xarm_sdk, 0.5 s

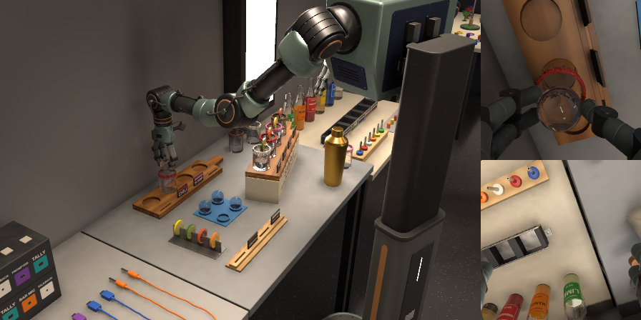R 517 -328 244, 0 0 -100, 0 100 0, 126, tips 0 -75 146, 12 74 147, -12 74 147. L 576 392 123, -1 0 -100, -100 0 1, 35, tips 0 27 145, 12 -26 147, -12 -26 146. Base. Camera -772 1127 970, 69 -54 -48, -61 -79 0
right.set_servo_cartesian([517.5, -327.5, 243.7, 179.9, 0.1, -180.0])
right.set_gripper_position(850)
right.move_thumb(0.0, -74.9, 145.6)
right.move_index(11.5, 73.6, 146.7)
right.move_middle(-11.5, 73.6, 146.7)
left.set_servo_cartesian([576.1, 392.2, 122.7, 179.6, 0.0, -90.0])
left.set_gripper_position(238)
left.move_thumb(0.0, 26.6, 145.3)
left.move_index(11.5, -25.7, 146.9)
left.move_middle(-11.5, -25.8, 146.5)
base.move(0.0, 0.0, 0.0)

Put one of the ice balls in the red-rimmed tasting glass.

right.set_servo_cartesian([517.4, -327.5, 243.9, 179.9, 0.0, -180.0])
left.set_servo_cartesian([575.4, 392.0, 108.3, 179.7, 0.0, -90.1])
left.set_gripper_position(137)
left.move_thumb(0.0, 23.6, 144.3)
left.move_index(11.5, -22.7, 145.9)
left.move_middle(-11.5, -22.8, 145.5)
base.move(-0.1, 0.1, 0.0)
